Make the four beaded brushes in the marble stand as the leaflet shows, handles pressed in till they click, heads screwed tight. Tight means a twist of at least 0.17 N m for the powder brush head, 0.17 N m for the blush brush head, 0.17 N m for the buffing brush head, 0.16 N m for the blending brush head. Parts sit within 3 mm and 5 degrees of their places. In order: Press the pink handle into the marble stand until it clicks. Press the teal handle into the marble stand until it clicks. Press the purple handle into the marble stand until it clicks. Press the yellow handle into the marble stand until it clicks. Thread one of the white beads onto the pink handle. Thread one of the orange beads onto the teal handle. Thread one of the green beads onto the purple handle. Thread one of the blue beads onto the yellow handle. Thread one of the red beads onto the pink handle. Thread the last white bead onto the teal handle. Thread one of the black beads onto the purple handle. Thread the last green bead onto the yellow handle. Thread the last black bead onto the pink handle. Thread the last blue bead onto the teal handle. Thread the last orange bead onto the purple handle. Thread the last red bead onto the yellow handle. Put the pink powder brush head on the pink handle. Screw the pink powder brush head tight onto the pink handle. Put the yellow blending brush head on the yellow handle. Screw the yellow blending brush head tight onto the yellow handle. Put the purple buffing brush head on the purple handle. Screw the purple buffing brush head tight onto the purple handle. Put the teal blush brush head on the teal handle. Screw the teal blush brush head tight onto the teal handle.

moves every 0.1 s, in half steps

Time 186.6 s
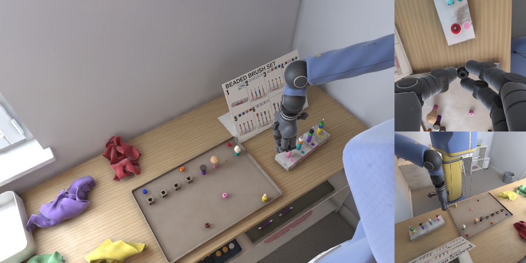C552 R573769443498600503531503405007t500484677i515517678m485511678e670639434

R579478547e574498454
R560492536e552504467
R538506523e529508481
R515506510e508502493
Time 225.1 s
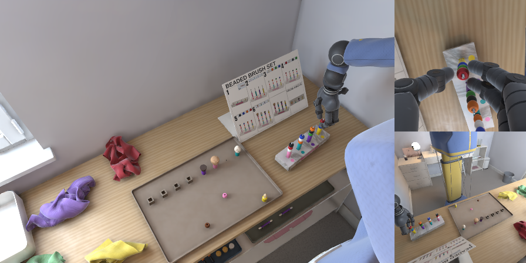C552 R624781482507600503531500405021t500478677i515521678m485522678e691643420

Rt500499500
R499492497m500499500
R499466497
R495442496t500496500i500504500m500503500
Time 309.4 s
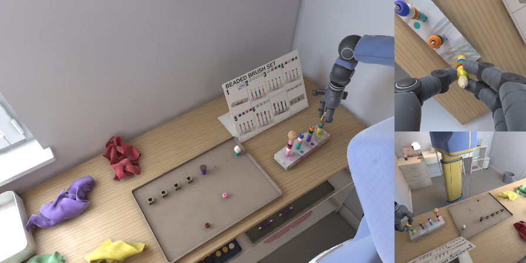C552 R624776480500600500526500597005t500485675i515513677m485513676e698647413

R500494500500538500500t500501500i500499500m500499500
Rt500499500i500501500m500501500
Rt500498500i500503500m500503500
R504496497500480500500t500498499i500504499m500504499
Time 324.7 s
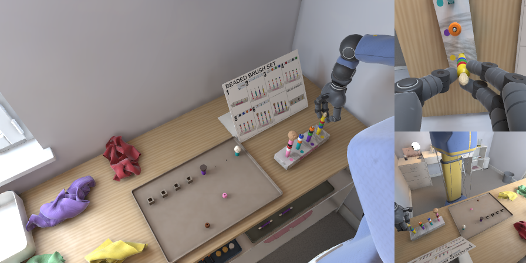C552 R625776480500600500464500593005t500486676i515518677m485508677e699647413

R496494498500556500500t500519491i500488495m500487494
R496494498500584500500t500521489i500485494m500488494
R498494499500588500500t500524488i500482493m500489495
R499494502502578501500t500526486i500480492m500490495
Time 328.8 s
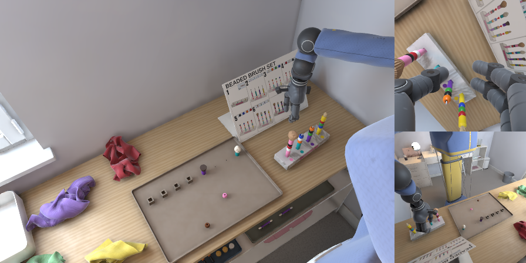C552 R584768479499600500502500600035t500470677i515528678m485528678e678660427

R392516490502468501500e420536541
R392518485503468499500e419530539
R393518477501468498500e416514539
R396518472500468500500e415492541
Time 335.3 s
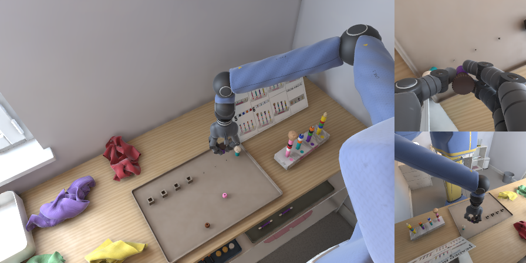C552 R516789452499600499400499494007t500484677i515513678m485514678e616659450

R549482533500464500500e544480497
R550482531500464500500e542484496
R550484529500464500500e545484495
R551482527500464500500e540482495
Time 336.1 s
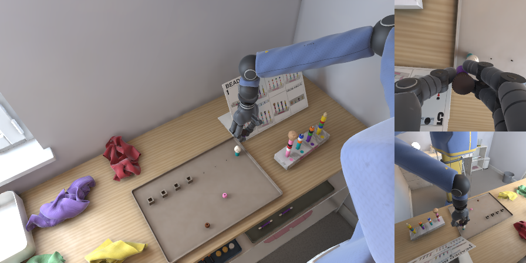C552 R539782466499600497418498443007t500484677i515513678m485514678e636650447

R554484517500464500500
R553482515500464500500
R554482513500464500500e533482492
R555482511500464500500
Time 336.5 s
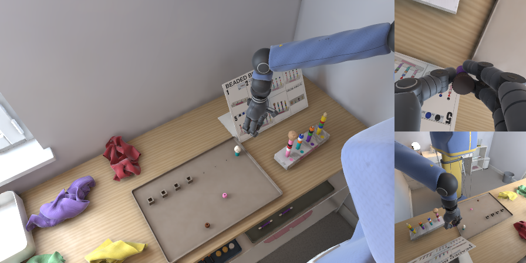C552 R551779470499600497437497422007t500484677i515513678m485514678e645647445

R556482509500464500500
R558482508501464498500
R557484506499464497500
R556482503498464499500
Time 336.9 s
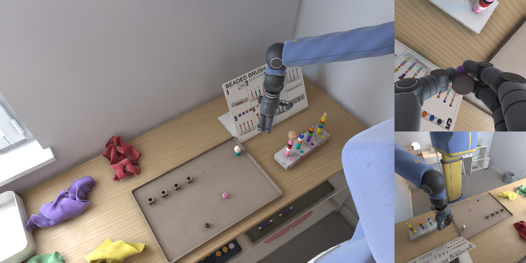C552 R562776472501600496458497409007t500484677i515513678m485514678e655644441

R557482501500464500500
R559482498500464500500
R559482498500464500500
R559482498500464500500
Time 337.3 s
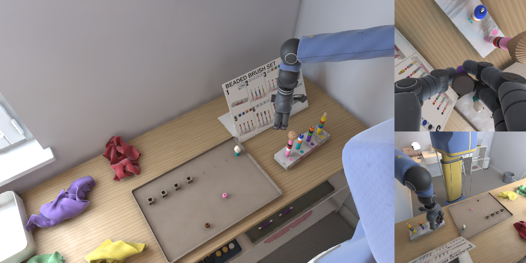C552 R576773472501600496488496401007t500484677i515513678m485514678e666642436

R560484496500464500500e545490475
R560484496498464499500
R560482496498464499500
R560484496500464500500
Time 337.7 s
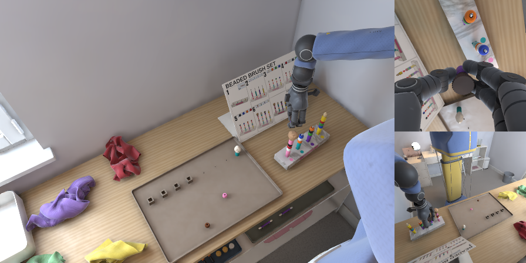C552 R590770472502600496516495401007t500484677i515513678m485514678e676641430

R560484496500464500500
R560482496500464500500
R558482495500464500500
R558484495500464500500
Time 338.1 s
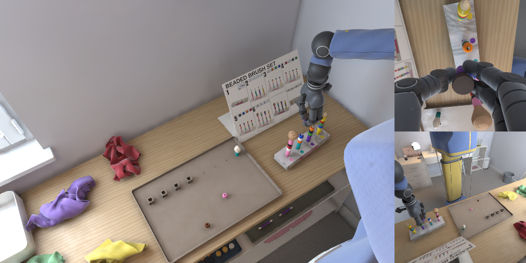C552 R603767472503600496543495410007t500484677i515513678m485514678e687641423

R546496496498472499500
R532510498498480499500
R514510498t500505498
Rt500504498i500496498m500496498
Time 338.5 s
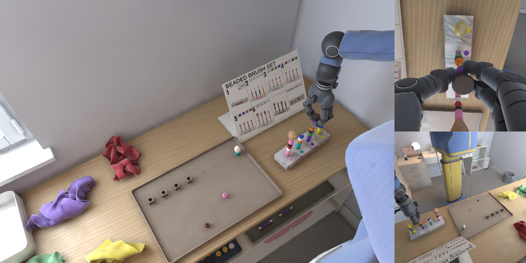C552 R610768472503600495556494418007t500484677i515513678m485514678e691642420

R500496496503500499500
hold
R500494496500500500500m500496499
R501496498
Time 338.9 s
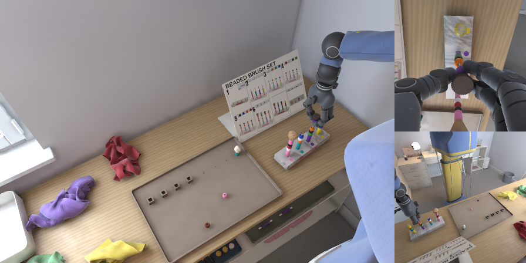C552 R611768471504600496556495418008t500483676i515512678m485514677e692642419

hold
hold
hold
R497510496501500503500
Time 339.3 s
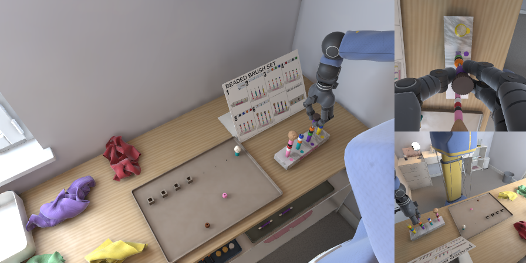C552 R611768472504600496556495418008t500483676i515512678m485514678e691642420

R499524497503500504500
R501524498
R499516497
R499510497502500501500
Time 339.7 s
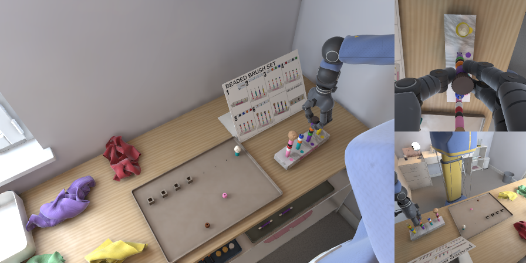C552 R610773472502600497557496418008t500483676i515512678m485514678e691643420

R499506497
R500506496505500503500
R500506496506500505500
hold
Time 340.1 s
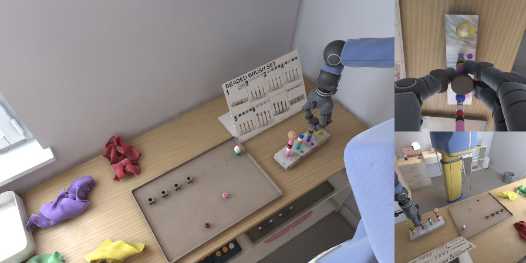C552 R611775472500600500556500417007t500483676i515512677m485514677e693643418

R498500495502506501500t500505499i500496499
R497502496500540500500t500506498i500495498m500496498
R497500496500574500500t500507498m500495498
R500500496500590500500
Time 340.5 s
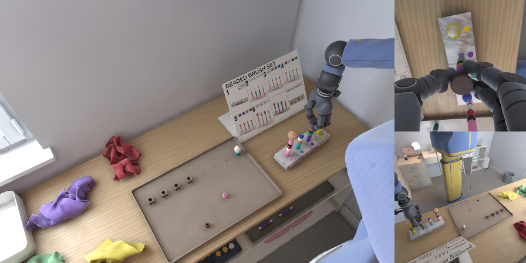C552 R611775472500600500531500405007t500483676i515512677m485513677e693643418

R500500496499594502500e498498504
R500500496499596502500
R498500495500596500500
R498500495500586500500
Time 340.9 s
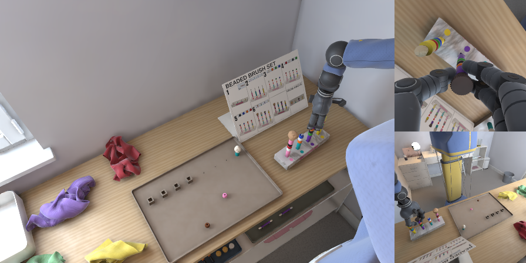C552 R611775472500600501462501408007t500483677i515512677m485513677e693643418

R497500496499552502500
R497500496
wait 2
Rt500505498i500497499m500497499
R497502496t500501500i500499500m500499500
Rt500499500i500501500m500501500
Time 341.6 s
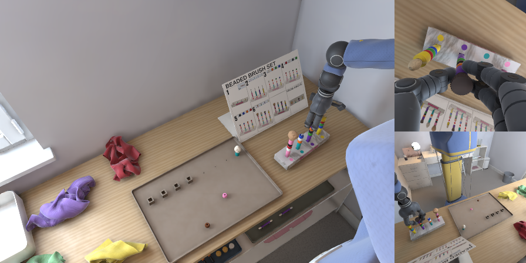C552 R611775472500600501442500419007t500483677i515512677m485513677e694643417

R498504499t500498500i500503500m500503500
R498504499500498500500t500497500i500504500m500504500
R498502499500492500500t500496499i500506500m500505500
R498498499500460500500t500496500i500507501m500505501
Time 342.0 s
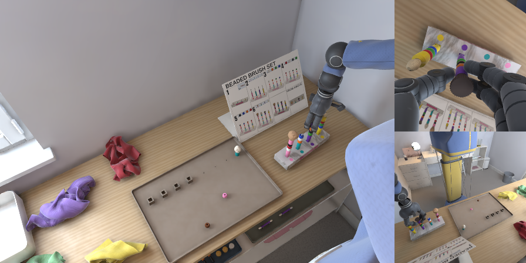C552 R611777472500600500444500417015t500479677i515515677m485517677e693644418

R496496498501424498500t500498500i500508502m500504501
R497496496501410498500i500505501
R497496496502406501500i500501500
R499496497502406501500m500501500
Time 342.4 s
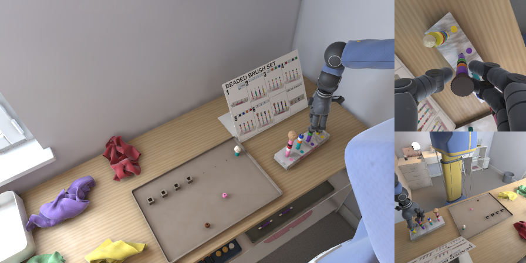C552 R611777472500600500504500400022t500477677i515522678m485520678e693644418

R499496497500406500500i500499500
R497496496501406498500
R497498496503406499500
R498498495502406501500
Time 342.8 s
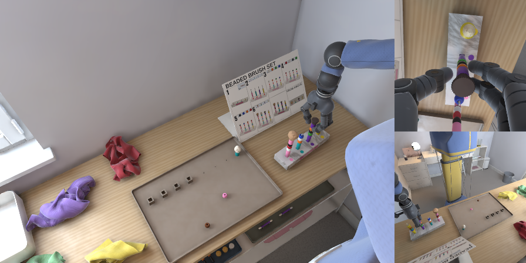C552 R610777472500600500569500427022t500477677i515521678m485521678e693644418

R501496494500406500500
R500496496500406500500
R497496496502406501500
R498496495503406499500t500503500i500498500m500498500
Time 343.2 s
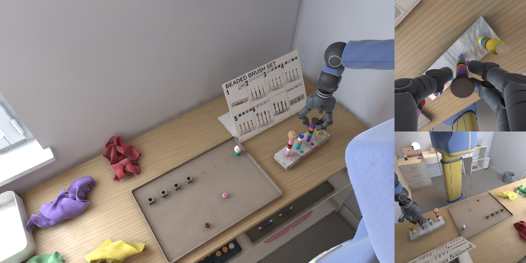C552 R610777472500600500598500481022t500477677i515521678m485521678e693644418

R501496494501406498500t500505500i500496500m500495500
R500498496500406500500t500505500i500496500
R499498497500432500500t500505500i500496500m500495500
R501496498500472500500t500504500i500496500m500496500
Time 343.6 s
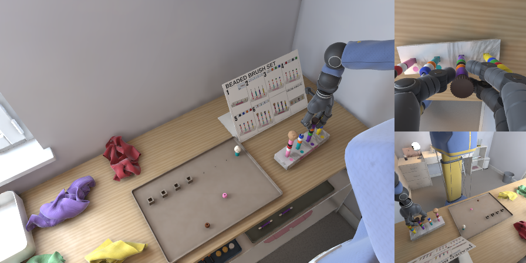C552 R610777471500600500586500552012t500482677i515517678m485516678e693645418

Rt500501500i500501500m500499500
Rt500512494i500492497m500491496
R499496497500526500500t500523488i500485493m500483492
R499496497500564500500t500525487i500483493m500481492
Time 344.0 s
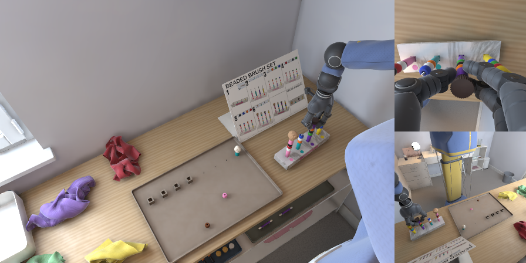C552 R610777471500600500588500547006t500484676i515512676m485515677e693645418

R500496500500588500500t500525487m500480491
R501494498500594500500t500526487i500485494m500479491
R501494498500594500500
R501494498500594500500t500525487i500486494m500480491
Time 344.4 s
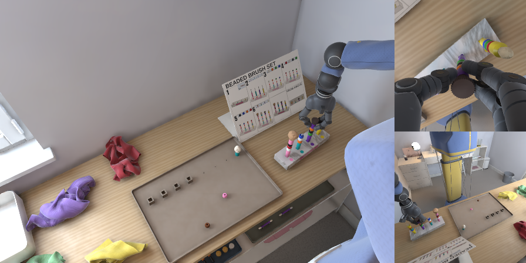C552 R610777472500600500598500481005t500485676i515511676m485514677e693645418

R501494498500594500500
R501494498500594500500t500523488i500487494m500481492
R501494498500594500500
R502494496500594500500
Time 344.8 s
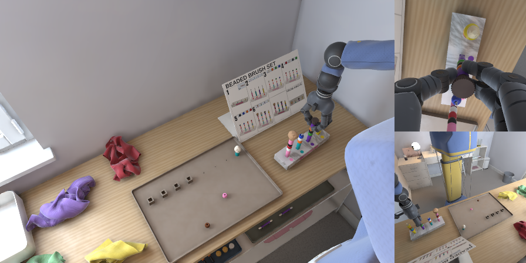C552 R611777472500600500561500421005t500485676i515511676m485514677e693646418

R500494496499594502500
R500494496499594502500
R500494496500592500500
R500494496500594500500t500522489i500488495m500482492
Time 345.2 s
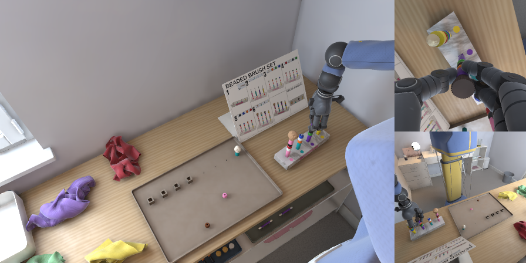C552 R611777472500600500494500400005t500485676i515511676m485514677e694646417

R498494495500594500500
R497494496499582502500t500515493i500492497m500488495
R497494496499546502500t500504498i500498499m500497499
Rt500499500i500501500m500501500
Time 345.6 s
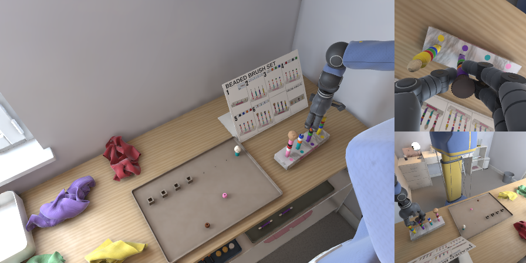C552 R612777472500600500442500418006t500484676i515511676m485514678e694647417

Rt500498500i500502500m500502500
R496494498500486500500t500498500i500504500m500503500
R495496497502450501500t500497500i500505500m500503500
R495496497502418501500t500498499
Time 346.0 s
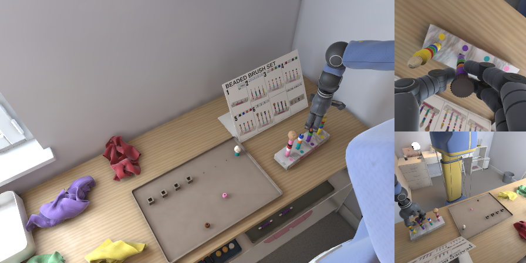C552 R611777472500600500456500410013t500481676i515515676m485517678e694647417

R496496498501406498500i500503500e493490510
R498496499501406498500i500501500
R498496499503396499500t500499501i500502501m500502500
R500498496502398501500t500499501
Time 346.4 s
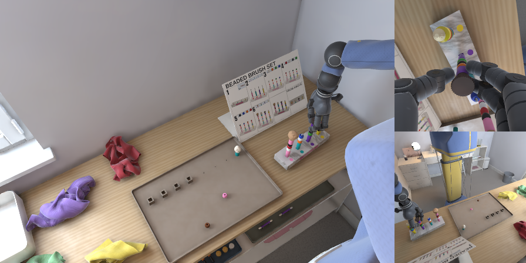C552 R610777472500600500524500403017t500479676i515518677m485519678e693645418

R500496496500404500500
R497496496501406498500i500501500
R497496496503408499500t500499500i500502501
R498496495502406501500m500501500
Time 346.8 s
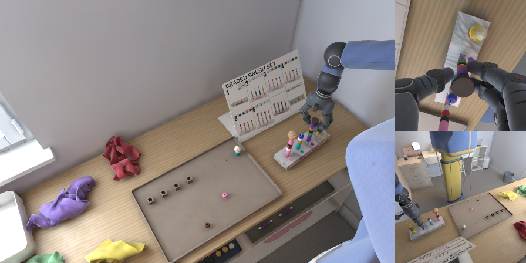C552 R610777472500600501582500443019t500479676i515519677m485520678e693646418

R500496496500406500500
R500496496500406500500i500501500
R498498495500406500500t500503500i500496500m500496500
R500498496503406499500t500504500m500495500
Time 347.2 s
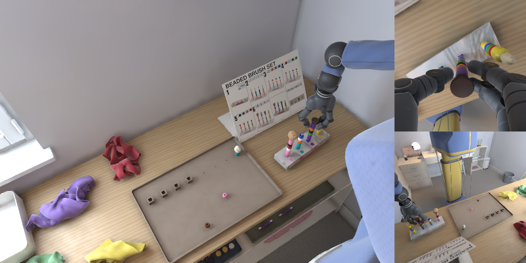C552 R610777471500600500599500512019t500478676i515520678m485520678e693646418

R500496496503410499500t500504500i500496500
R500496496500440500500t500504500i500495500m500495500
R500496496500476500500t500504500
Rt500507497i500495498m500494498
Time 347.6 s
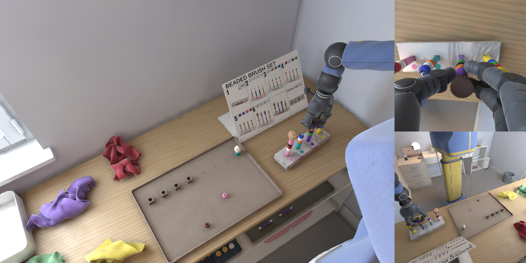C552 R610777471500600500584500554010t500482677i515514678m485516678e694646417

Rt500515493i500490495m500488495
Rt500516492i500490495m500487494
Ri500491496m500487494
R501494498500504500500t500517492i500490496m500486494
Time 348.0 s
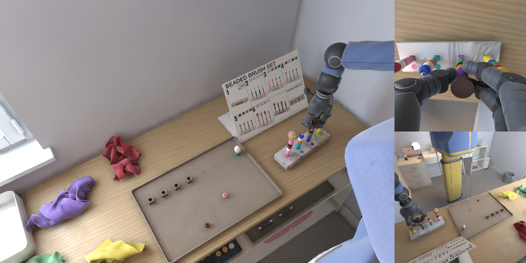C552 R610777471500600500584500554006t500484675i515512676m485515677e694646417

R501494498500532500500t500518492m500485494
R500494500500570500500t500521490i500488495m500483493
R500494500500590500500t500523488i500486494m500481491
R501494498500596500500t500526487i500484493m500479490
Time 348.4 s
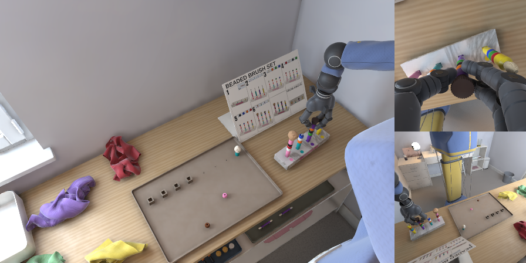C552 R610777472500600500599500513005t500485675i515511676m485514677e693647418

R501494498499596502500t500526486i500484493m500478490
R501494498499596502500
R501494498500594500500t500525487i500485493m500479490
R499494497500594500500
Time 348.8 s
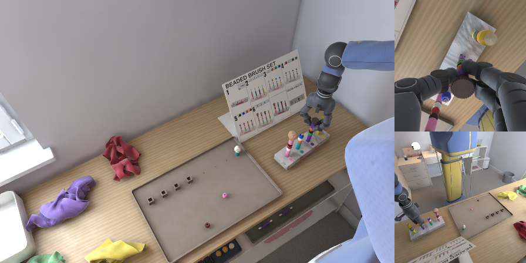C552 R610777472500600500583500445005t500485675i515510676m485514677e694647417

R499494497500596500500
R500494496500594500500t500524488i500486494m500479491
R500494496499594502500e498496504
R500494496499594502500
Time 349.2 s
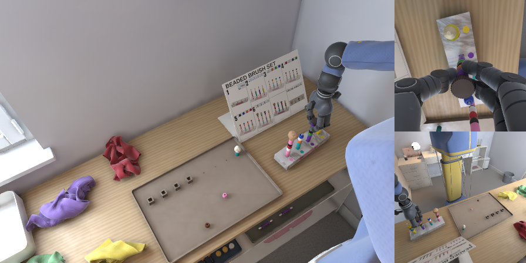C552 R611777472500600500526500404005t500485675i515510676m485514677e694647417

R499494497500594500500
R498494495500594500500
R498494495499594502500t500523489i500487495m500480491
R497494496499576502500t500513494i500493497m500489495
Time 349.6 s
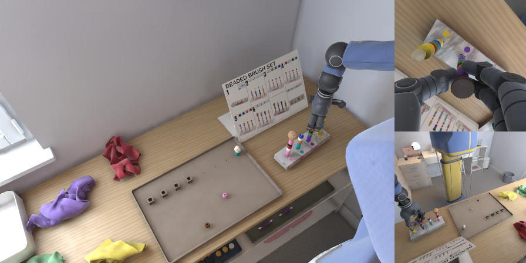C552 R612777472500600500456500410005t500485675i515511676m485514677e694647417

R497494496500538500500t500501500i500499500m500499500
R497492496500510500500t500499500i500501500m500501500
Rt500498500i500503500m500502500
R496494498500480500500t500498499i500504499m500503499
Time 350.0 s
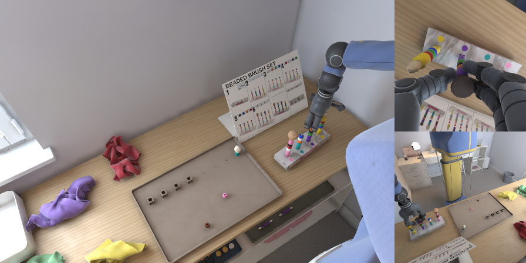C552 R612777472500600500442500419010t500482676i515512677m485516678e694647417

R496494498500442500500t500498499m500503499
R496494498502414501500t500498499i500503500m500503500
R497496496502406501500
R497496496500406500500t500500501
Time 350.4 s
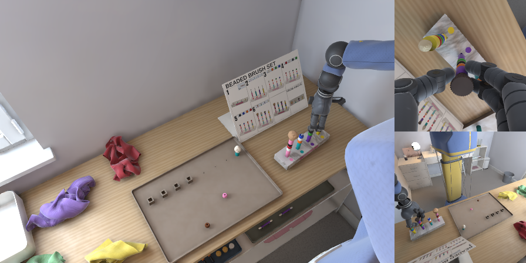C552 R611776472500600500493500400015t500480675i515516676m485519677e694647417

R499496497501406498500i500502500
R499498497503406499500t500499501i500503501m500501500e495496506
R498498495502406501500
R497494496502406501500t500498500i500502501
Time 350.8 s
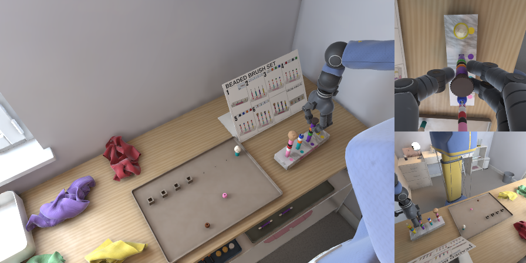C552 R611776472500600500561501420018t500479676i515519677m485520678e694646417

R500496496501406498500i500502501
R497496496500406500500i500502501
R497498496500406500500t500499500m500501500
R500498496502406501500
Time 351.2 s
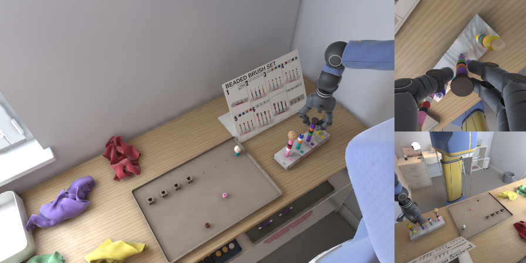C552 R610776472500600500598500479020t500478676i515520678m485521678e694647417

R501496494502406501500t500504500i500495500m500496500
R501496494501406498500
R500496496501412498500t500504500i500495500
R499496497500448500500t500504500i500496500m500496500
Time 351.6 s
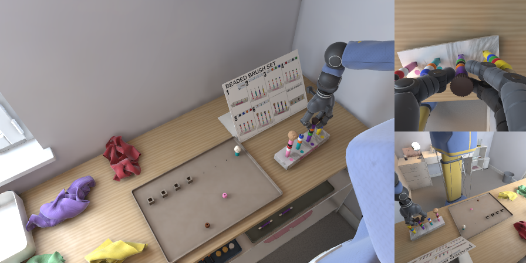C552 R610776471500600500588500547013t500481676i515516678m485517678e694647417

Rt500499500i500497500m500496500
Rt500502499i500498499m500499500
Rt500514494i500490496m500492496
Rt500525488i500483492m500484493
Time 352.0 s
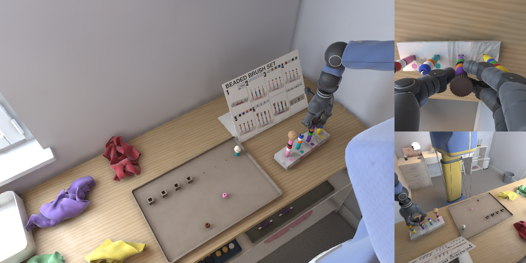C552 R611776471500600500585500553009t500483676i515513677m485514677e694647417

Rt500527486i500481491m500482491
R501496498500506500500t500527485i500480490m500481491
R501494498500540500500i500481491
R501494498500576500500
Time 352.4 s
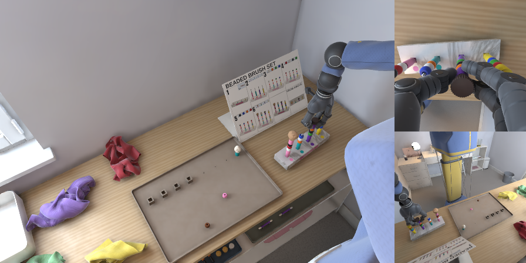C552 R610777471500600500590500543005t500485675i515511677m485513676e694647417

R500494500500592500500i500481491e498496504
R500494500500596500500
R501494498500596500500
R501494498500596500500
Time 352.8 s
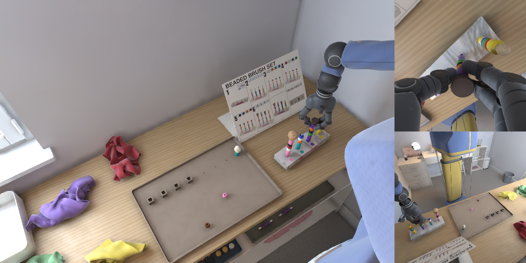C552 R610777472500600500597500474005t500485675i515511676m485513676e694647417

R501494498500594500500
R502494496500594500500
R502494496500594500500
R502494496499594502500
